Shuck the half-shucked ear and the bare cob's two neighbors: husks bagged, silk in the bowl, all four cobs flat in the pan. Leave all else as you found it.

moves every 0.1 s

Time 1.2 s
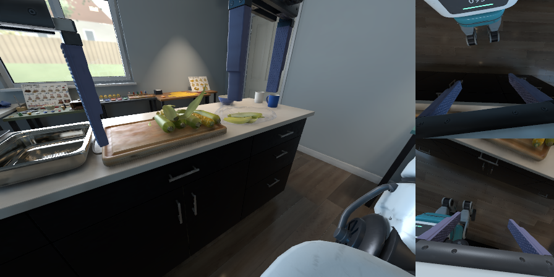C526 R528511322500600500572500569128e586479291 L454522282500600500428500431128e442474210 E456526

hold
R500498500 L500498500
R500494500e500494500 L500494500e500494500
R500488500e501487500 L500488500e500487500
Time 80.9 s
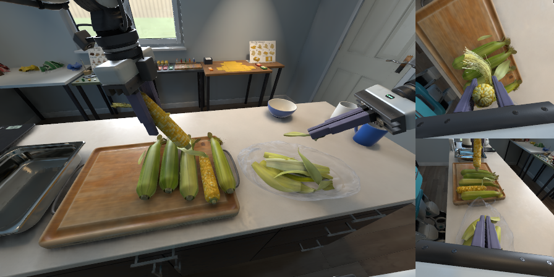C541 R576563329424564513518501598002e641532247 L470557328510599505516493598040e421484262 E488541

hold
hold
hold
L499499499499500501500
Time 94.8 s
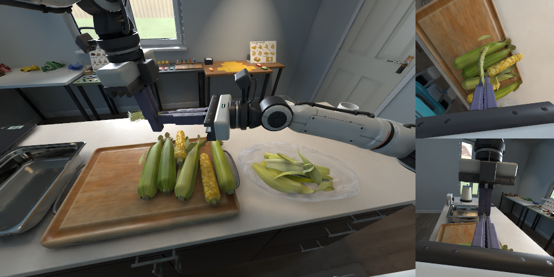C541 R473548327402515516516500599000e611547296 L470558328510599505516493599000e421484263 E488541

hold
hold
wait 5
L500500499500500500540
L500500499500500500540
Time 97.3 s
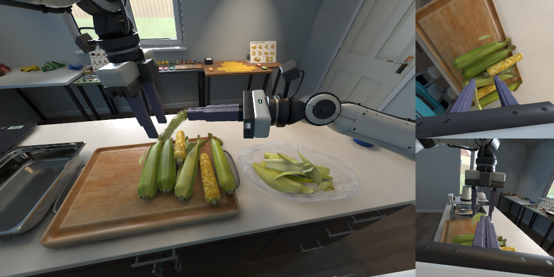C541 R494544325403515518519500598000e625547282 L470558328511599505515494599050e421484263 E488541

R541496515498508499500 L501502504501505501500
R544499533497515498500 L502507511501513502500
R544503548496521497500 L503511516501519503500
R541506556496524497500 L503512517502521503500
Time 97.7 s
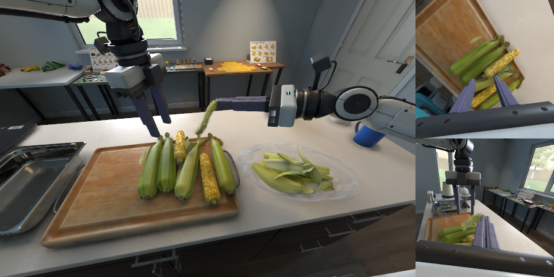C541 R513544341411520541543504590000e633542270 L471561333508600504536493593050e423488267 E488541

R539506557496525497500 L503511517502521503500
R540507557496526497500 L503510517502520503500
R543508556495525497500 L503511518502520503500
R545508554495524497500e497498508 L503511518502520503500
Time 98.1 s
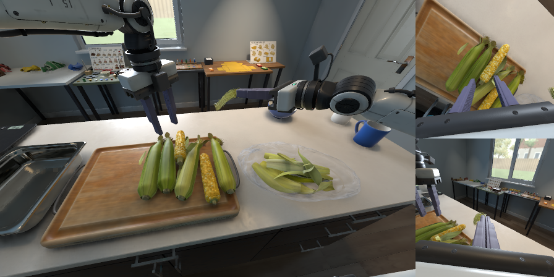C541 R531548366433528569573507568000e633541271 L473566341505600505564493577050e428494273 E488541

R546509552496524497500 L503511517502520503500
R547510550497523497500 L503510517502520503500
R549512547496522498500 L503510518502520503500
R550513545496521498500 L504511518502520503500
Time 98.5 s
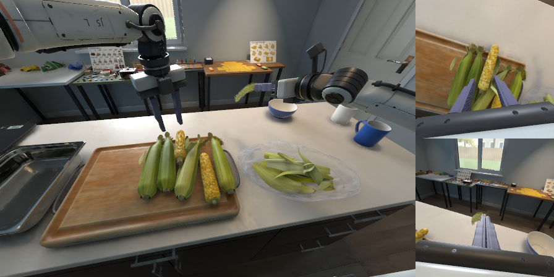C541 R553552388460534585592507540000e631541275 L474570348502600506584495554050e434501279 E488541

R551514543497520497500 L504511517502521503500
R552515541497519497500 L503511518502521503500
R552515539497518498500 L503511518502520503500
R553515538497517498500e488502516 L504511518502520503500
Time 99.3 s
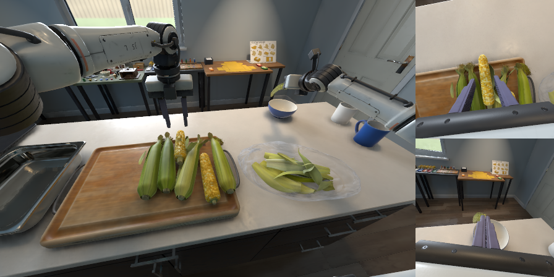C541 R600565422511544589599501487000e619544290 L476577359499600509599500514050e445511284 E488541

R540512528498513498500
R518506513499507499500
hold
hold
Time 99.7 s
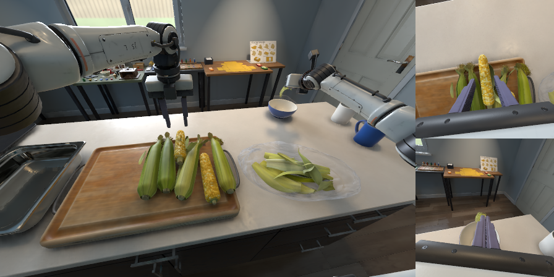C541 R607567427520545587597500477000e612545296 L476577359499600509599500515050e445511284 E488541

hold
hold
hold
L500500500
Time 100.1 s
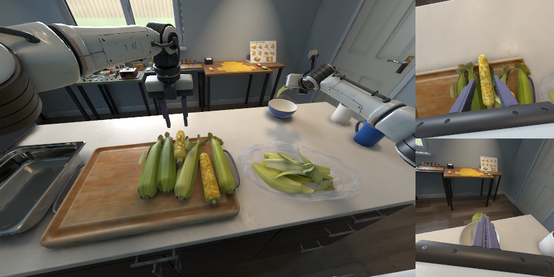C541 R607567427520545587597500477000e612545296 L476577359499600509599500515050e445511284 E488541

R499500501
hold
hold
hold
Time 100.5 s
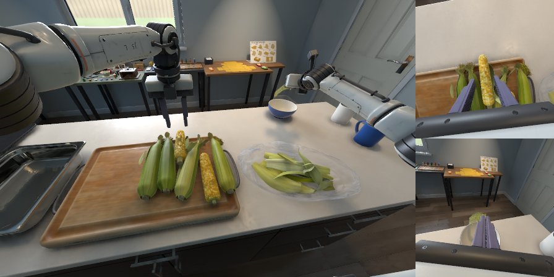C541 R607567428520545587597500478000e612545296 L476577359499600509599500515050e445511284 E488541

hold
hold
hold
hold
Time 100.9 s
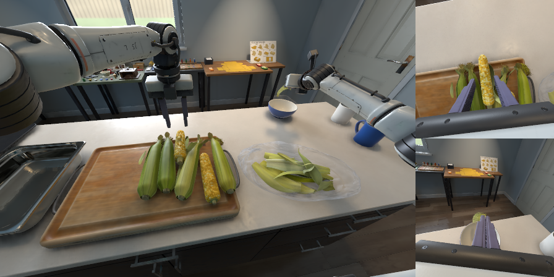C541 R607567428520545587597500478000e612545296 L476577359499600509599500515050e445511284 E488541

hold
hold
hold
hold
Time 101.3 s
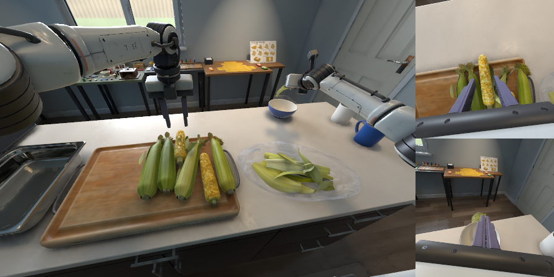C541 R607567428520545587597500478000e612545296 L476577359499600509599500515050e445511284 E488541

hold
hold
hold
hold
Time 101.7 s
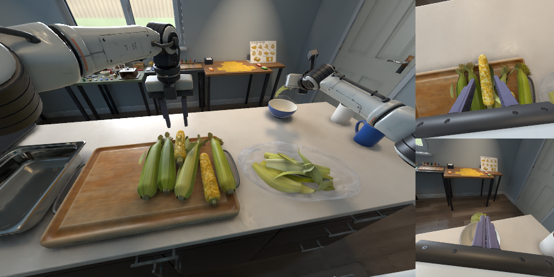C541 R607567428520545587597500477000e612545296 L476577359499600509599500515050e445511284 E488541

hold
hold
hold
hold
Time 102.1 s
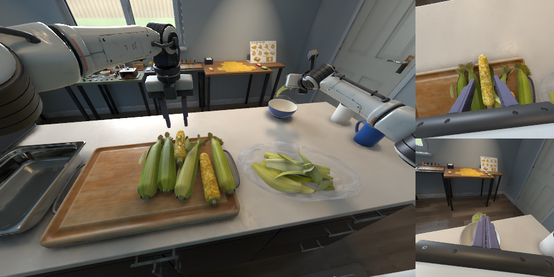C541 R607567428520545587597500477000e612545296 L476577359499600509599500515050e445511284 E488541

hold
hold
hold
R502513495 L500514501
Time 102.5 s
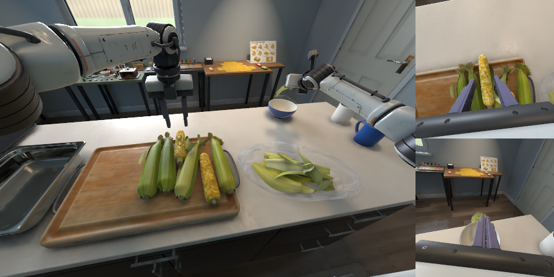C541 R607567427520545587597500478000e612545296 L476577359499600510599500515050e445511284 E488541

R505526491 L500528502
R506531492 L500535502
R505530493 L500532502
R503527495e504506495 L500527501
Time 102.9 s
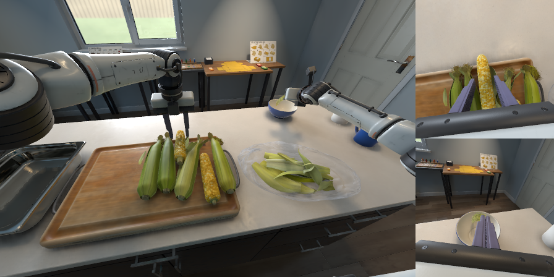C541 R609581424520545587597500477000e615550293 L476592359499600509599500515050e444517286 E488541

R501524498500499500530 L500521501
R500523499 L500517500
R500523500 L500516500
R500514500 L500510500
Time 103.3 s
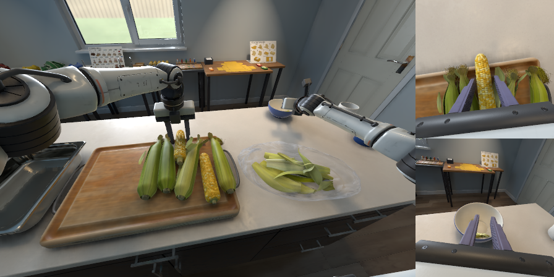C541 R610590424520545587598500478030e615553292 L476599360499600509599500515050e443521287 E488541

L500503500
hold
L499500500500500500460
L500500500499500500460
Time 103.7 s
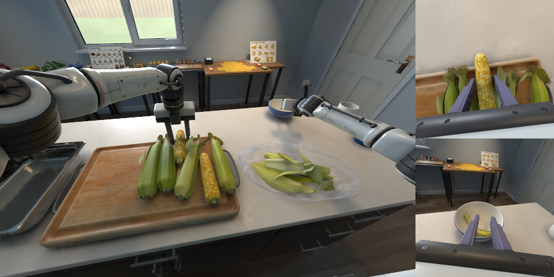C541 R609591423520545587598500478030e615553292 L476599360498600509599500515050e443521287 E488541

L500500500499500500460
hold
hold
L500500500500500500490
L500500500500500500490
L500500500500500500490
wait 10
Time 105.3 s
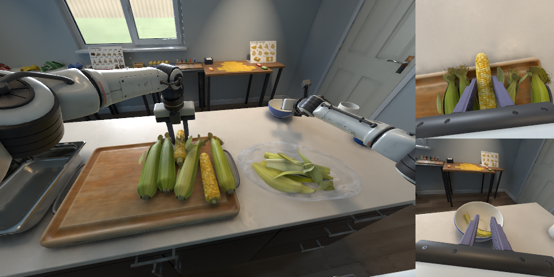C541 R609591423520545587598500478030e615553292 L476599360499600509599500515041e444522287 E488541

R498484487 L500484500
R495469474 L500469500
R494460469498496499500 L500461499
R493459471496491497500 L499462499
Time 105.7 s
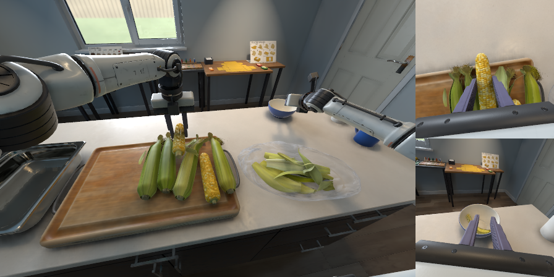C541 R607580415518545587598499481030e622549286 L476588360499600509599500514041e445517286 E488541

R493461475494488495500 L494464498
R491465477493485495514 L487467495
R485472480493484495500 L470473490501500500500e470474489
R480480482493484494500 L454481485e453472483
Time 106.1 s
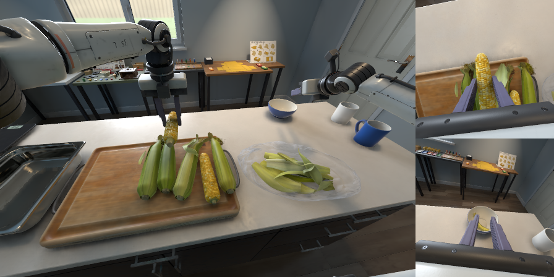C541 R603565404503553585600491502030e628541278 L469574357498600510599501514041e438508283 E488541

R476486484493484494500 L445491482e447480480
R474489485493484495500 L442498480500501500500e447488478
R472493485493484495500 L442501480501501500500e449492475
R470495485494484494500 L442501480e455495474
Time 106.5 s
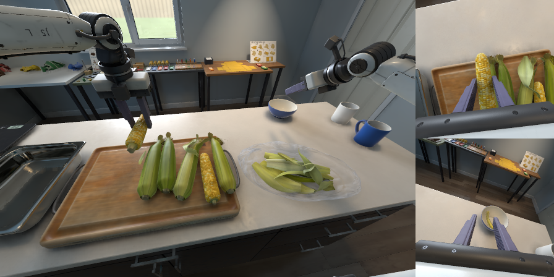C541 R592560397488562578595484527044e629538278 L444572349499599512599500513041e415501272 E488541

R469497486494484494500 L442501480500500500500
R470498487493485494500 L442501481
R470498486493485494500e492493512 L442501481500500501500
R469498486493484495500e491493513 L442501480501500501500
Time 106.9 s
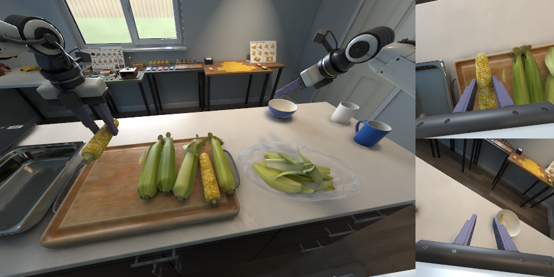C541 R578559391477570567584479551044e626537282 L418574340499599513599500513041e397502260 E488541

R470498485493484495500e489494514 L442501480e468513471
R471498485493485495500e487494515 L442501480500500500500e471518473
R470498486493485494500 L442501481501500500500e475514472
R470498486493484494500 L442501481e480510474
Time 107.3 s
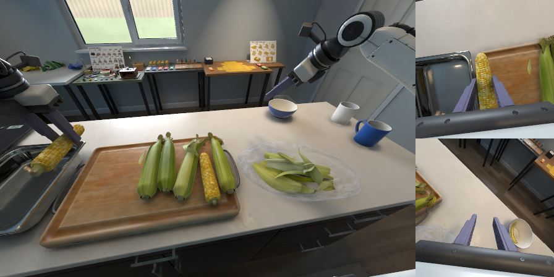C541 R565557384469579553567479571044e620534289 L392574332499599515599499513041e384507247 E488541

R471498485493484494500 L442501481
R471497485493485495500 L442501481501500501500
R471498485493485495500 L442501480501501501500
R470497484494485494500 L442501480
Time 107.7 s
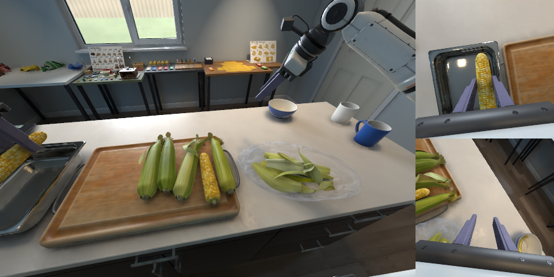C541 R552556378465587536546483587044e612531297 L366575323498599517599500512041e377512237 E488541

R469499483494484494500 L442501481501500500500
R467500481493484495500 L444503482
R464501478493485495500 L451510484
R461503476493485494500e474491512 L461517487500500501500
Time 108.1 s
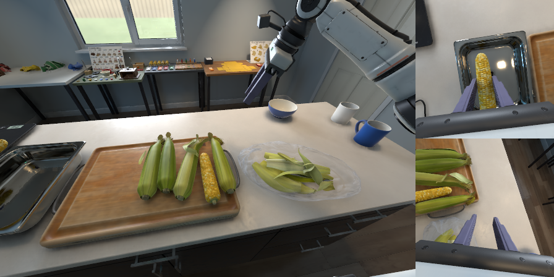C541 R537556369466592519523489597044e601528304 L342577315499598518599499512041e375517235 E488541

R457507473494486495500 L478513493
R455509470495488496500
R456512468496490497500 L501499500500500501500
R457513468496492497500
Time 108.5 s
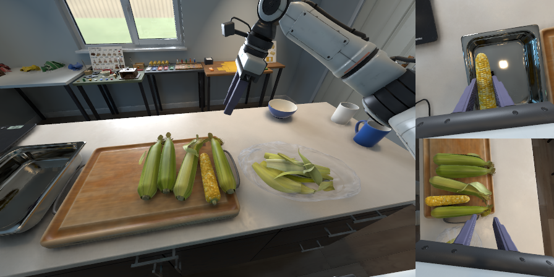C541 R517560356471596505503495600044e590527308 L337581313498598518599500512041e374519235 E488541

R457514468497493498500
R459513471497494498500
R476508482e486499503
R493502494
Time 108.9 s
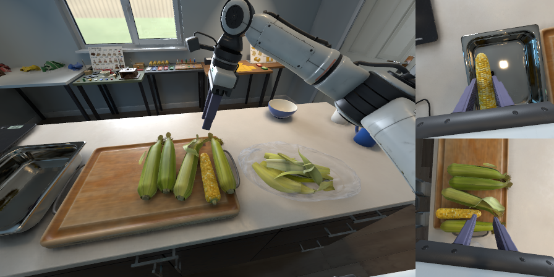C541 R502565345474597499495500600044e580528311 L337581313498598518599500512041e375519235 E488541

hold
hold
hold
hold
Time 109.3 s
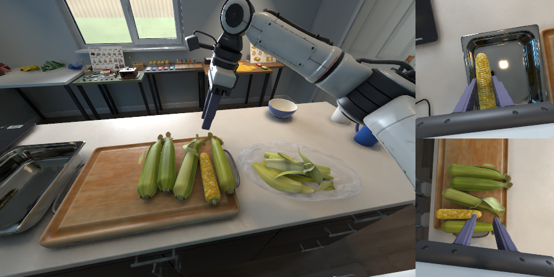C541 R502565345474596499495500600044e581527311 L337581313498598518599500512041e375519235 E488541

R496507497500507499496 L500516499499500500500
R492513494499514497500 L500533499498500500500
R489515493499516497500 L500541499498500500500
R489515492499517497500 L500538499498499500500
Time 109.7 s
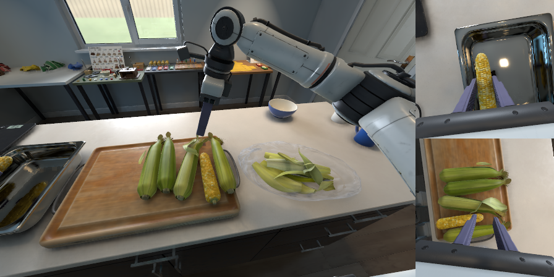C541 R498570342478597503515500599044e579528311 L337595313498599516599500512041e374523236 E488541

R491515492499517497500 L500530498
R491514492499516497500 L500522499499500500500
R490514492499516497500 L501517500
R491515492499517497500 L501515501500500500510
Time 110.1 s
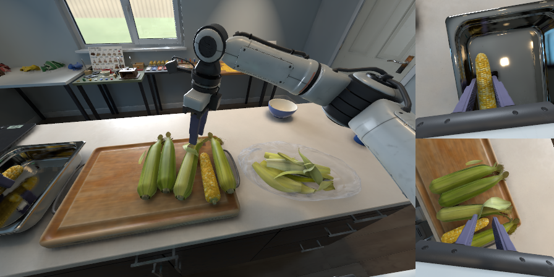C541 R494577339484598507540500592040e575529312 L337605312498599514599500512041e374527237 E488541

R492516493499515497500 L500509500500500500506
R492518495499512497500 L500502499
R494518497500508498500
R497516499
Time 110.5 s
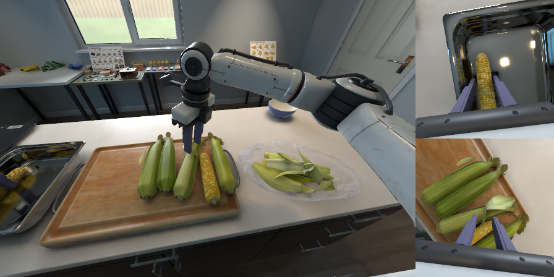C541 R491584337489599508554499584040e570532313 L337606312498599514599500512047e374528237 E488541

R498515501e501503500
R498515501e501504500
R499509501
hold
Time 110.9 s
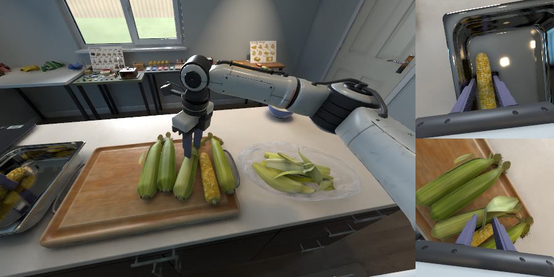C541 R490590337488599508554499584040e570534313 L337606312498599514599500512047e374528238 E488541

hold
R500499500500500500460
hold
hold
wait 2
